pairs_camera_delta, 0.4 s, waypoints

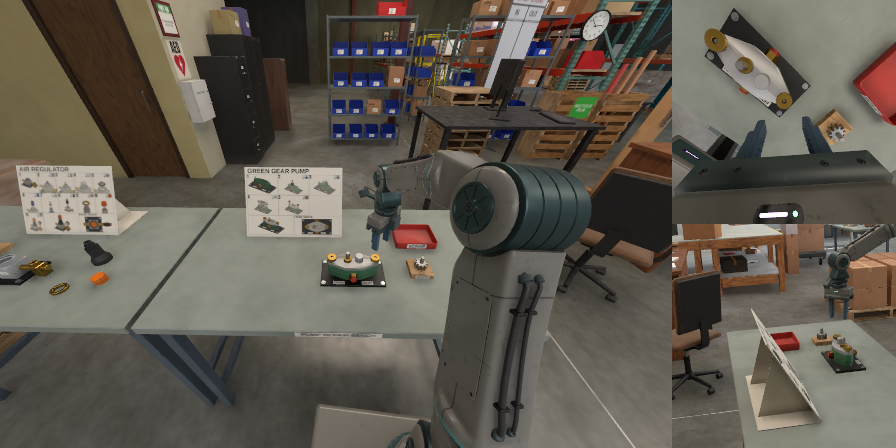R 143 57 719, 1 79 62, 69 -45 57, 50. Camera 647, 0 -80 -60

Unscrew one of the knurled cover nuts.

position x=-8 y=+58 z=+58 rotation rx=-0.7 ry=+0.0 rz=-0.7
